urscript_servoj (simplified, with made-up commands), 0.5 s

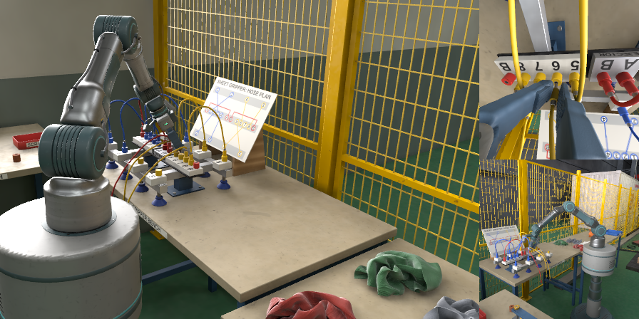R joints -58 49 82 -38 42 96, 484 536 1011, 46 -5 -89, 18 98 4, 12. Torso joints 293. Base. Camera -117 -1101 1599, 44 83 -34, 89 -45 4
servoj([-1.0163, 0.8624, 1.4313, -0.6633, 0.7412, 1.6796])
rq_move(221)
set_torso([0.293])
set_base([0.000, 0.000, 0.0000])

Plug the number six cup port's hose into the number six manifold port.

servoj([-1.0158, 0.8852, 1.4272, -0.6744, 0.7275, 1.6948])
rq_move(255)
